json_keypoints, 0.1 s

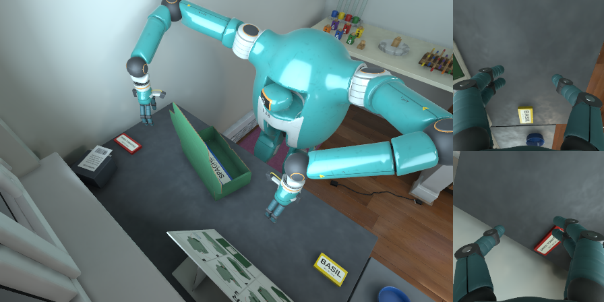R 409 -459 125, -2 -4 -100, 79 61 -4, 80, tips 0 -49 146, 12 48 147, -12 48 147. L 414 207 100, 0 -1 -100, -99 15 0, 78, tips 0 48 145, 12 -47 147, -12 -47 146. Base. Camera 817 300 838, -49 -41 -77, -64 77 1
{"right": {"points": [411.6, -454.3, 244.8, 369.6, -489.3, 126.9, 448.3, -428.5, 122.8], "thumb": [0.0, -48.9, 145.6], "index": [11.5, 47.8, 146.8], "middle": [-11.5, 47.9, 146.9]}, "left": {"points": [413.6, 207.6, 219.7, 365.3, 213.9, 99.6, 462.3, 199.5, 99.8], "thumb": [0.0, 48.0, 145.4], "index": [11.5, -47.0, 146.6], "middle": [-11.5, -47.2, 146.5]}, "base": [0.0, 0.0, 0.000]}

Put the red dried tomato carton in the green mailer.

{"right": {"points": [438.1, -461.8, 237.8, 392.2, -491.2, 119.5, 479.5, -440.5, 116.2], "thumb": [0.0, -49.6, 145.5], "index": [11.5, 48.7, 146.8], "middle": [-11.5, 48.8, 146.9]}, "left": {"points": [420.9, 259.5, 215.7, 372.3, 264.6, 95.6, 469.8, 252.6, 95.8], "thumb": [0.0, 48.3, 145.4], "middle": [-11.5, -47.6, 146.5]}}
